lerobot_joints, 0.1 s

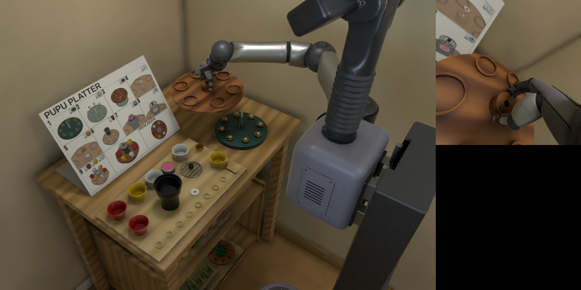R joints 90 55 87 85 56 70 -113, 613 -286 186, 0 0 -100, 87 -50 0, 36, tips 14 14 105, 21 63 105, 5 62 105, -9 36 47. Torso joints 807. Base. Camera -109 624 975, 44 -59 -68, -80 -60 0
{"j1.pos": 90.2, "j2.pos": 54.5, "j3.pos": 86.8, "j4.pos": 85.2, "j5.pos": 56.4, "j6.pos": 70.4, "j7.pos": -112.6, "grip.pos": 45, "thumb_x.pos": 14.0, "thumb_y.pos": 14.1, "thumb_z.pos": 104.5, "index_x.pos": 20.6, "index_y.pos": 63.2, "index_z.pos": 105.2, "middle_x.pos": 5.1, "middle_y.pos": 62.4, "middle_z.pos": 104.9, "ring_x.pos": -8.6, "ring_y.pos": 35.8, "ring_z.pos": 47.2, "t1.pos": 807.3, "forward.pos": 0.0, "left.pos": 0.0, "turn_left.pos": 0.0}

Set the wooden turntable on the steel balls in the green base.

{"j1.pos": 89.8, "j2.pos": 63.2, "j3.pos": 85.5, "j4.pos": 96.5, "j5.pos": 54.7, "j6.pos": 70.4, "j7.pos": -109.8, "grip.pos": 27, "thumb_x.pos": 17.7, "thumb_y.pos": 52.2, "thumb_z.pos": 89.5, "index_x.pos": 18.0, "index_y.pos": 42.8, "index_z.pos": 100.0, "middle_x.pos": 5.0, "middle_y.pos": 43.2, "middle_z.pos": 97.7, "ring_x.pos": -8.6, "ring_y.pos": 35.9, "ring_z.pos": 47.2, "t1.pos": 807.5, "forward.pos": 0.2, "left.pos": -0.2, "turn_left.pos": 0.0}
